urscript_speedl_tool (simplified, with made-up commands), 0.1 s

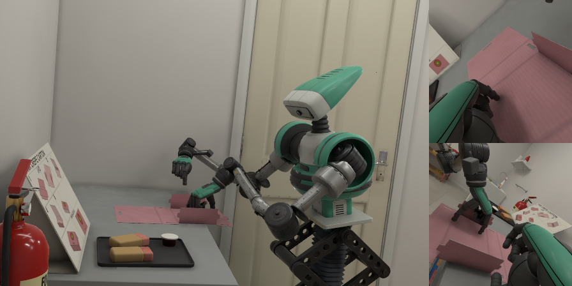R -82 407 1975, -2 90 -43, -3 -43 -90, 27, tips 16 17 107, 16 76 108, 6 43 75, -10 41 66, -22 39 60. L -8 483 1806, -1 100 1, 98 1 19, 58, tips 15 3 124, 14 -96 126, 6 -44 75, -10 -40 66, -21 -39 60. Base. Camera 498, 1 11 99, 99 -10 0

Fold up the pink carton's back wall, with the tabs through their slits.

right: speedl(in_tool([0.000, 0.000, 0.000, 0.00, 0.00, 0.00]), a=5)
right: rq_move(181)
right: set_thumb([0.000, 0.000, 0.000])
right: set_index([0.000, 0.000, 0.000])
right: set_middle([0.000, 0.000, 0.000])
right: set_ring([0.000, 0.000, 0.000])
right: set_little([0.000, 0.000, 0.000])
left: speedl(in_tool([0.000, 0.000, 0.000, 0.00, 0.00, 0.00]), a=5)
left: rq_move(102)
left: set_thumb([0.000, 0.000, 0.000])
left: set_index([0.000, 0.000, 0.000])
left: set_middle([0.000, 0.000, 0.000])
left: set_ring([0.000, 0.000, 0.000])
left: set_little([0.000, 0.000, 0.000])
set_base([0.000, 0.000, 0.00])
